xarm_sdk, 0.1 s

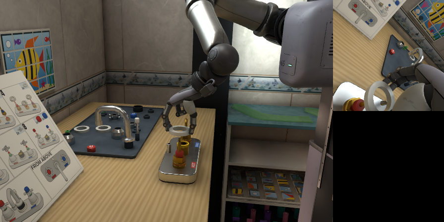R 423 67 130, 0 0 -100, 82 -57 0, 46, tips 12 10 104, 21 68 105, 5 69 105, -8 36 47. Base. Camera 544 786 396, -12 -95 -29, -99 12 1
arm.set_servo_cartesian([423.0, 67.1, 130.0, 180.0, 0.0, 55.0])
arm.set_gripper_position(490)
arm.move_thumb(12.3, 9.6, 104.4)
arm.move_index(20.6, 68.4, 105.2)
arm.move_middle(5.0, 68.8, 105.4)
arm.move_ring(-8.5, 36.3, 47.0)
base.move(0.0, 0.0, 0.0)

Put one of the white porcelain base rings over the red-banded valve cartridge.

arm.set_servo_cartesian([423.6, 67.0, 129.6, 179.9, 0.1, 55.0])
arm.set_gripper_position(336)
arm.move_thumb(12.8, 27.4, 101.5)
arm.move_index(19.9, 59.5, 104.2)
arm.move_middle(5.0, 60.0, 103.0)
arm.move_ring(-8.4, 36.4, 47.0)
base.move(-0.1, 0.1, 0.0)
